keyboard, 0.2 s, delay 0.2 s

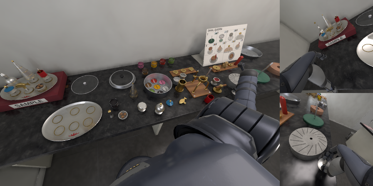R 706 576 475, 1 98 21, 100 0 -6, 19, tips 15 30 125, 24 63 126, 6 64 125, -10 40 66, -21 39 59. L -660 432 96, 0 100 0, 56 0 -83, 96, tips 15 12 123, 23 -106 124, 6 -106 125, -10 -40 66, -22 -39 60. Base. Head -34 52. Camera 605, 0 79 62, 100 0 0

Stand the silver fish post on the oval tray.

R> x19 thumb 0 3 0 index 0 -4 0 middle 0 -4 0
